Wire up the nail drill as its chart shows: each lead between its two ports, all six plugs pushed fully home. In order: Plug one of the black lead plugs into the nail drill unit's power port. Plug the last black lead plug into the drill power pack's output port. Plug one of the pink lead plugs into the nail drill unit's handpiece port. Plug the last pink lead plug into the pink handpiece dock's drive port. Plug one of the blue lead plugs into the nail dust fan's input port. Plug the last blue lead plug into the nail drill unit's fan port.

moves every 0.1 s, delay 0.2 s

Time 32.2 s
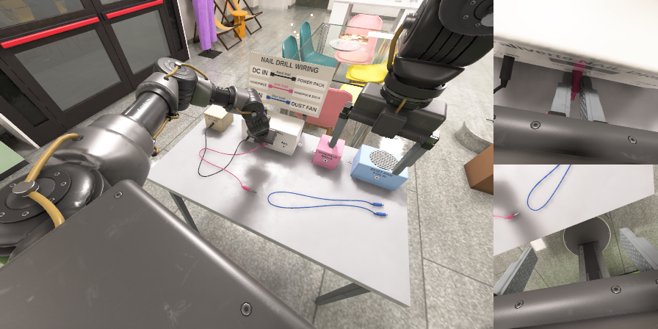C550 R558571315500600500581500442110e590489261 L522652412522587545589500455016e454561367

L497491495e496491501
L494481489500501500500e488483502
L490471477500507500500
L486468466500514500500
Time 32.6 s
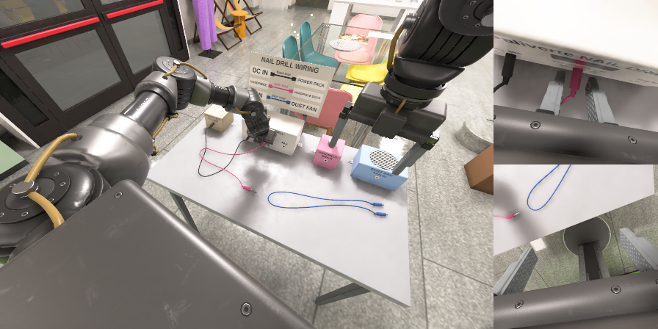C550 R558571315500600500581500442110e590489261 L521651411522587545589500455028e453559367

L484475461500523500500
L484487461499529500504
L486498464499531500500
L488502465499532500500
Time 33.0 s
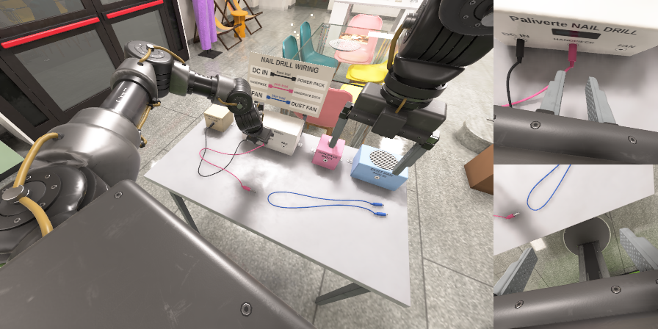C550 R558571315500600500581500442110e590489261 L516639399530586540579500439028e439551367

L489504466500532500500
L489503465500533500500
L489503465499533500500e480499493
L488503466499532500500e484498495
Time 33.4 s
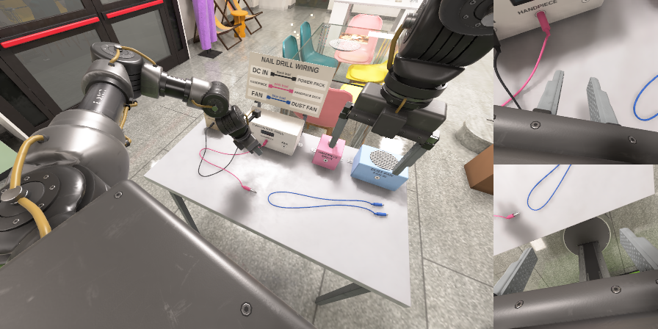C550 R558571315500600500581500442110e590489261 L511639384544587523546501411032e424551364

L488503467499532500503e488499495
L488504466499532500500e491499497
L489507466499531500500e498499499
L490511468500530500497
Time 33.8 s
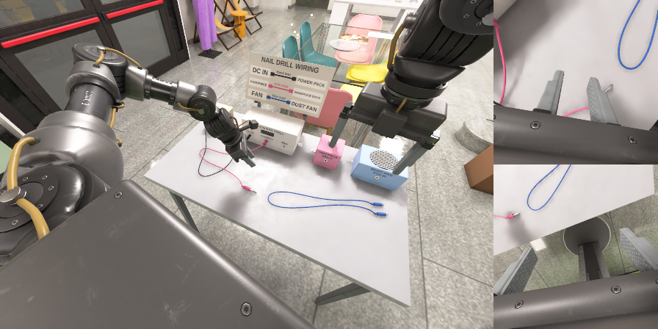C550 R558571315500600500581500442110e590489261 L506640370550587501501500400032e417551362

L492519475500524500500
L494526483499517500500
L496525490499509500500
L498518497
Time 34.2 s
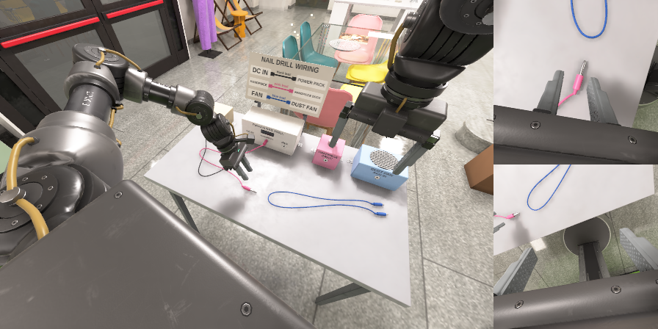C550 R558571315500600500581500442110e590489261 L502645358546587481461501408032e417552362

L500509500
L500503500
hold
hold
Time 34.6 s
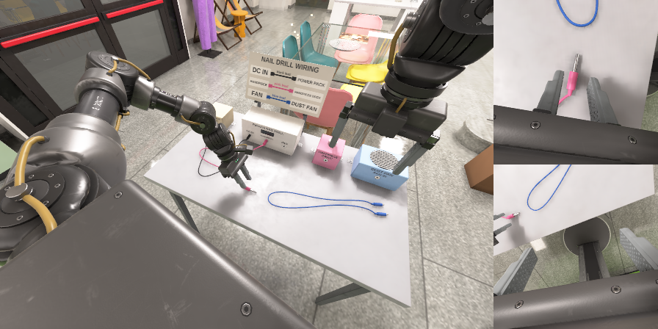C550 R558571315500600500581500442110e590489261 L501653355544586477454500411032e419556362

hold
L500509500
L500518500
L500520500500501500500
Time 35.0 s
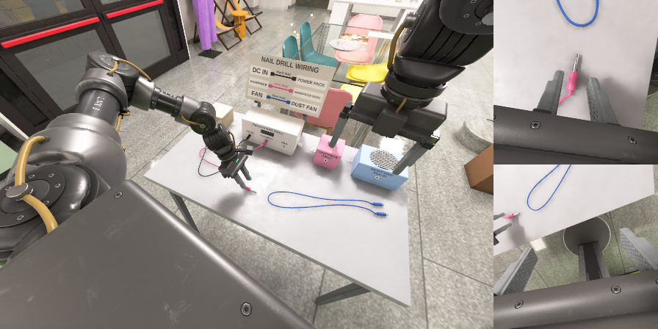C550 R558571315500600500581500442110e590489261 L501653355545586477454500411032e419556363

L501516501
L500510500
L500506500
hold
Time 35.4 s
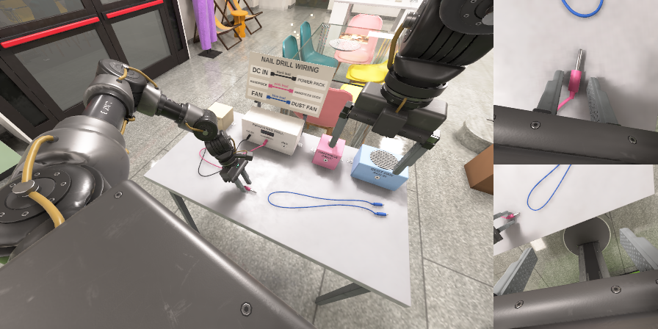C550 R558571315500600500581500442110e590489261 L501660355544586476453500412032e422560363

hold
hold
L500500500500500500468
hold
hold
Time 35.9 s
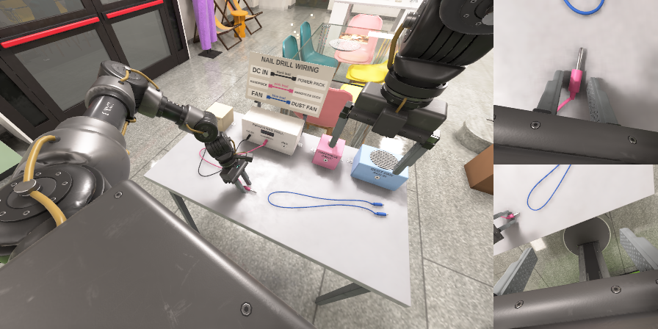C550 R558571315500600500581500442110e590489261 L501661356544586476453500412032e422561363

hold
hold
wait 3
L500487499
L502475500501499501500
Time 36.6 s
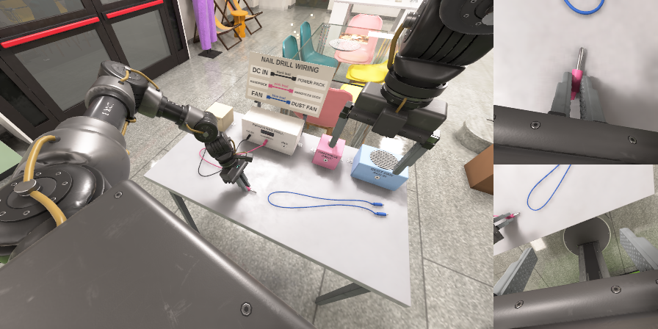C550 R558571315500600500581500442110e590489261 L501662356544586476453500412012e422561363

L511465501501493501500
L521463501500487500500e502482502
L533472502500480500500e514487505
L543484503500474500500
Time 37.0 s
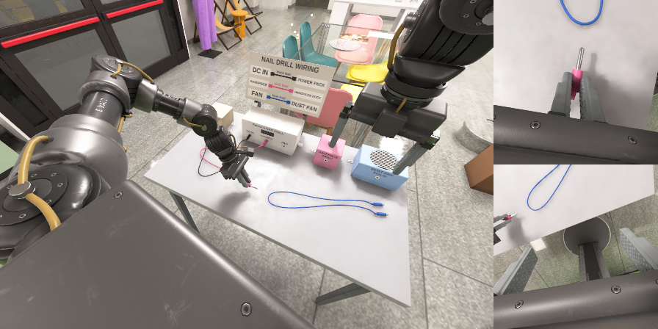C550 R558571315500600500581500442110e590489261 L502653356545587479457500410012e420557363

L549494504500469500500
L551500504500467499500
L552502504501467499500
L552502504501466500500
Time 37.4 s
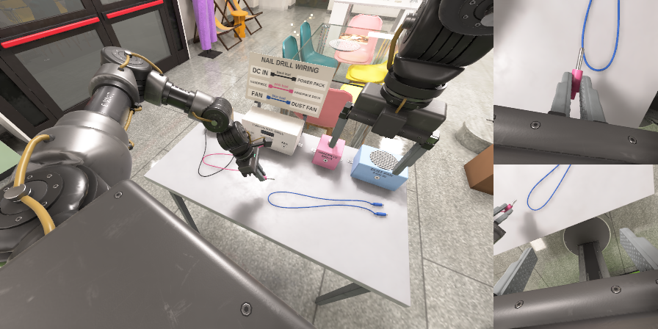C550 R558571315500600500581500442110e590489261 L518645357549587495490500400012e430554366

L552502504501466500500e576500500
L552503504501466500500
L553503505501466500500
L553503506501466500500
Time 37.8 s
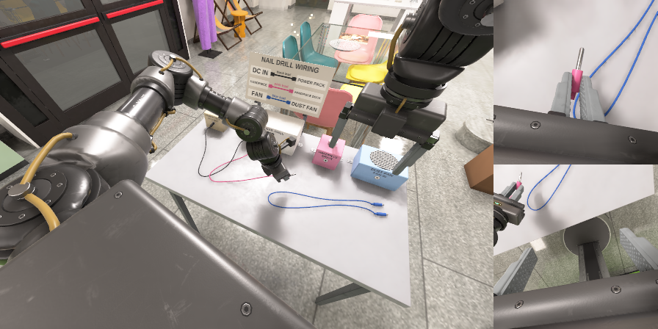C550 R558571315500600500581500442110e590489261 L540646359546587518537500407012e456557368

L553505509501468500500
L552506513501470500500
L544509520501476501500
L533510524501484501500
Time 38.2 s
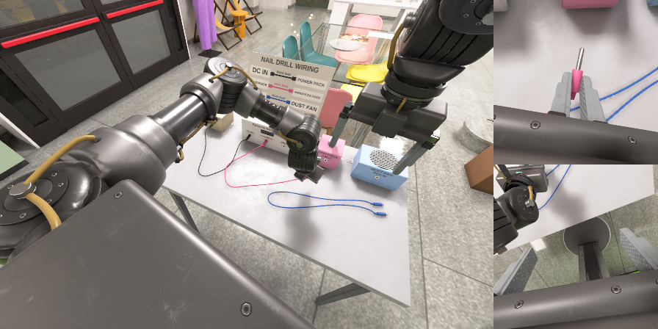C550 R558571315500600500581500442110e590489261 L562647361533587538575500434012e489559359

L520509523
L511507518500498499500
L503503511
hold
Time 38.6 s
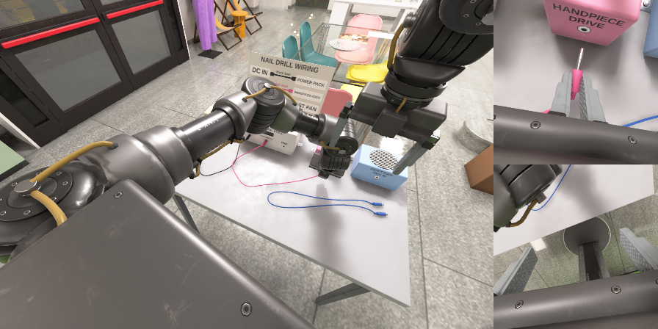C550 R558571315500600500581500442110e589489261 L576651370522587545589501455012e507564348

L500500501
hold
hold
L499500500
